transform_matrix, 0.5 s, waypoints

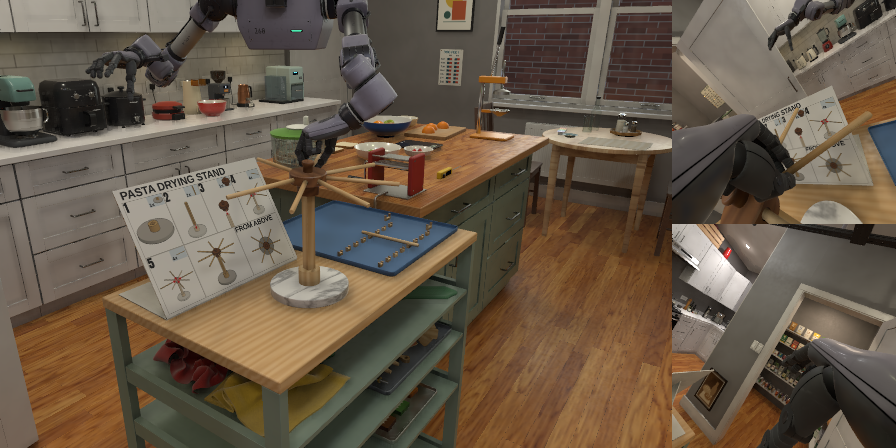R 470 -346 450, 62 9 -78, 79 -9 61, 96, tips 15 -12 123, 26 105 124, 5 106 125, -16 106 122, -40 102 103. L 626 239 293, -1 -23 -97, -8 97 -23, 5, tips 14 -38 124, 21 -57 126, 5 -57 125, -12 -43 56, -28 -40 51. Base. Camera 1816 537 592, -92 -19 -34, -20 98 0
right matrix: 0.011 0.786 0.618 0.470 0.992 -0.087 0.094 -0.346 0.128 0.612 -0.781 0.450; gripper: 0.096; thumb: 0.015 -0.012 0.123; index: 0.026 0.105 0.124; middle: 0.005 0.106 0.125; ring: -0.016 0.106 0.122; little: -0.040 0.102 0.103
left matrix: -0.997 -0.082 -0.007 0.626 -0.078 0.971 -0.228 0.239 0.026 -0.226 -0.974 0.293; gripper: 0.005; thumb: 0.014 -0.038 0.124; index: 0.021 -0.057 0.126; middle: 0.005 -0.057 0.125; ring: -0.012 -0.043 0.056; little: -0.028 -0.040 0.051
base: 0.000 0.000 0.000

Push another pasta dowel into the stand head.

left matrix: -0.997 -0.083 -0.006 0.623 -0.079 0.971 -0.226 0.240 0.024 -0.225 -0.974 0.294; gripper: 0.000; thumb: 0.017 -0.055 0.118; index: 0.020 -0.048 0.122; middle: 0.005 -0.050 0.121; ring: -0.012 -0.042 0.056; little: -0.027 -0.040 0.051
